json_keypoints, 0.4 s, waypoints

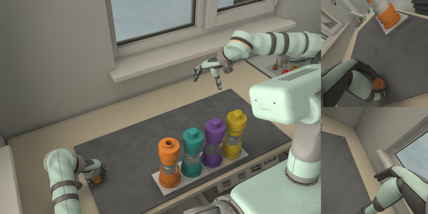R 526 -83 270, 0 0 -100, 89 45 0, 81, tips 12 -10 103, 18 87 105, 4 90 105. L 505 382 29, 0 0 -100, -34 94 0, 24, tips 13 -20 104, 18 -57 105, 3 -57 105. Base. Camera -157 447 886, 68 -34 -65, -46 -89 -3
{"right": {"points": [526.5, -82.7, 390.5, 481.2, -105.6, 270.6, 571.2, -60.7, 270.3], "thumb": [12.4, -10.1, 103.3], "index": [18.0, 87.3, 104.9], "middle": [3.6, 89.6, 105.3]}, "left": {"points": [504.9, 381.6, 149.0, 497.5, 402.3, 28.9, 512.5, 360.7, 29.0], "thumb": [12.9, -20.2, 104.3], "index": [18.0, -57.2, 105.5], "middle": [3.4, -56.9, 105.0]}, "base": [0.0, 0.0, 0.000]}

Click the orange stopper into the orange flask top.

{"right": {"points": [526.2, -82.7, 391.4, 480.8, -105.0, 271.5, 571.1, -60.9, 271.2], "thumb": [12.5, -10.0, 103.7], "index": [18.0, 88.9, 104.3], "middle": [3.5, 89.8, 105.3]}, "left": {"points": [504.9, 381.6, 189.0, 500.0, 395.2, 68.9, 510.0, 367.8, 69.0], "thumb": [13.7, -28.7, 102.6], "index": [17.0, -51.0, 104.2], "middle": [3.4, -52.9, 104.0]}, "base": [0.4, 0.2, 0.000]}
